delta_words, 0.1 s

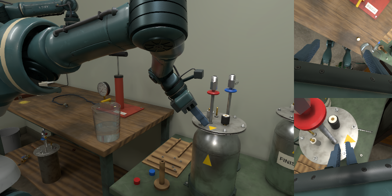R 181 248 572, 67 74 -8, -9 -2 -100, 14. L -347 56 962, 0 100 0, 95 0 -32, 110. Base. Camera 1231, 0 29 96, 100 0 0

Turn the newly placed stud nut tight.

R left 10 away 8 tipaway 0 L right 0 B500500500
